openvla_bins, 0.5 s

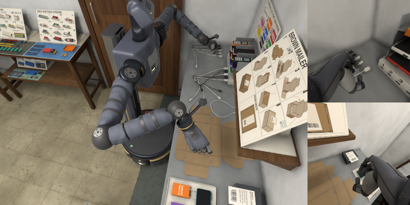R 218 184 810, 37 47 80, 41 69 -60, 13, tips 17 28 106, 17 67 108, 6 43 74, -10 40 66, -22 39 60. L 521 -424 1555, 50 70 51, -44 71 -54, 13, tips 17 -27 107, 17 -67 107, 6 -43 74, -10 -40 66, -21 -39 59. Base. Camera 1804, -6 -63 -77

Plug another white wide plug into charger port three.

128 128 128 128 128 128 34 128 128 128 128 128 128 128 128 128 128 128 128 128 128 128 145 130 146 124 112 105 34 128 128 128 128 128 128 128 128 128 128 128 128 128 128 128 128 128 128
